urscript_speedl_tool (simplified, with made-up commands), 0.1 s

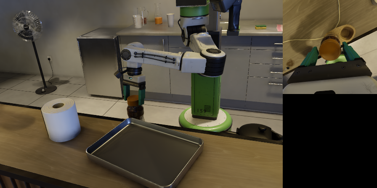R -81 527 1050, -11 99 -13, -75 1 66, 80. Camera 1528, -4 43 90, 100 9 0

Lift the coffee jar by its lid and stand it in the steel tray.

speedl(in_tool([0.004, 0.002, 0.003, 0.05, 0.82, 0.01]), a=5)
rq_move(37)
